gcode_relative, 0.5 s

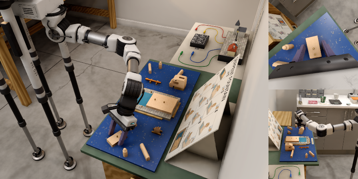R 691 -396 28, -24 -37 -90, -84 54 0, 57. Base. Camera 990 -937 807, -27 70 -66, 95 32 -5

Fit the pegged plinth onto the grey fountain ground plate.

G91 G1 X-0.1 Y0.0 Z-0.5 A0.0 B0.0 C0.0 S41.1
